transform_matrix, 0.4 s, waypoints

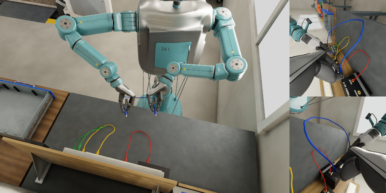R 441 -266 1064, 77 -15 -63, 0 97 -23, 1, tips 10 34 125, 17 55 126, 6 45 64. L 441 -115 1061, 80 3 -60, 0 100 5, 0, tips 16 -37 124, 16 -59 126, 7 -45 64. Base. Camera 908 -196 1947, -53 3 -85, 5 100 0
right matrix: -0.643 0.000 0.766 0.441 -0.177 0.973 -0.149 -0.266 -0.745 -0.231 -0.625 1.064; gripper: 0.001; thumb: 0.010 0.034 0.125; index: 0.017 0.055 0.126; middle: 0.006 0.045 0.064
left matrix: -0.603 -0.004 0.797 0.441 0.038 0.999 0.034 -0.115 -0.796 0.051 -0.603 1.061; gripper: 0.000; thumb: 0.016 -0.037 0.124; index: 0.016 -0.059 0.126; middle: 0.007 -0.045 0.064
base: 0.000 0.000 0.000

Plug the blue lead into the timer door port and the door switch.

right matrix: -0.644 0.000 0.765 0.442 -0.174 0.974 -0.146 -0.269 -0.745 -0.228 -0.627 1.062; gripper: 0.000; thumb: 0.013 0.045 0.122; index: 0.017 0.045 0.124; middle: 0.007 0.045 0.064
left matrix: -0.604 -0.004 0.797 0.442 0.041 0.999 0.036 -0.118 -0.796 0.054 -0.603 1.061; thumb: 0.017 -0.045 0.122; index: 0.017 -0.050 0.124
base: 0.021 -0.066 -0.058
